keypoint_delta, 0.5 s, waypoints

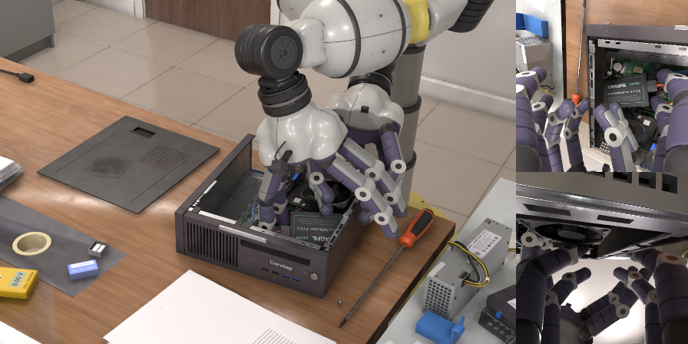R 179 825 1161, -21 50 -84, 98 6 -21, 46, tips 29 -35 234, 29 36 235, -29 36 234, -29 -36 235. L 151 843 1128, 37 93 -10, -85 38 37, 202, tips 29 115 235, 29 -115 234, -29 -115 235, -29 115 235. Camera 930, 1 55 84, 100 -2 0

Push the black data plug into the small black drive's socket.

R500502499496500501504500500t501499500i500501500m500500500r500500500 L500501500505499499496500501t500500499m500500499r500500500
